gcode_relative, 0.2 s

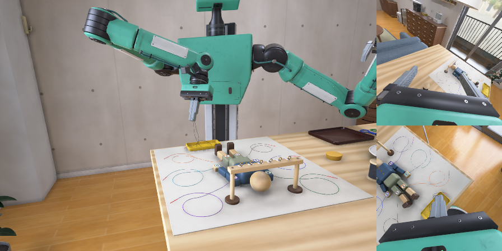R 408 -32 118, 48 -8 -87, -17 -99 0, 0. L 453 519 299, 80 -45 -40, -45 -89 12, 110. Base. Camera 1202 180 320, -93 -27 -27, -27 96 -4

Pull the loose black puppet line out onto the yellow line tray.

T1 G91 G1 X-8.7 Y0.9 Z-20.2
T2 G91 G1 X-0.3 Y0.1 Z0.1
